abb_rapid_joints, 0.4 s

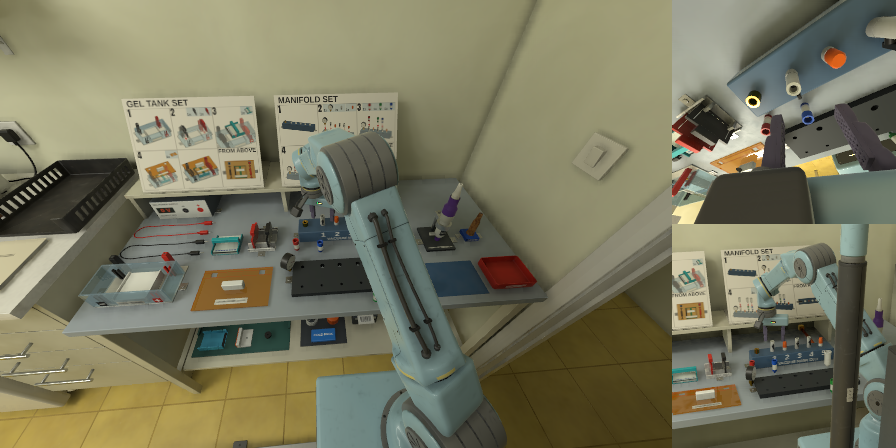R joints -28 40 -12 83 -10 68 14, 605 203 116, 1 -1 -100, -31 -95 0, 51. Torso joints 445. Base. Head -4 44. Camera 22 179 636, 72 -5 -70, -7 -100 0
MoveAbsJ [-28.1,39.5,-12.3,83.0,-10.1,67.9,13.5], vmax, fine, tool0;
g_MoveTo 50.9;
Set_torso [444.9];
Set_base [0.0,0.0,0.0];
Set_head [-4.2,44.2];

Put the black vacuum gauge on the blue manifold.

MoveAbsJ [-42.1,37.3,-25.4,90.6,-0.6,65.9,59.0], vmax, fine, tool0;
g_MoveTo 64.7;
Set_base [0.0,0.1,0.0];
